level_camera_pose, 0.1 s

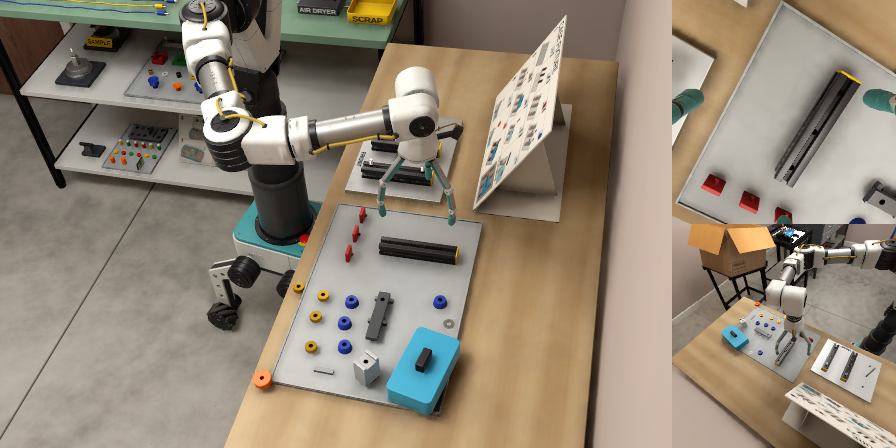R 63 1250 1236, 1 100 0, -27 0 -96, 153, tips 0 -84 200, 72 42 200, -72 41 200. Base. Camera 1375, -7 72 69, 100 9 0
R516812559501600500473500404153t500500500i500500500m500500500 B500500500

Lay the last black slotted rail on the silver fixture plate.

R515812557500600500474500403134t500511500i490494500m509494500
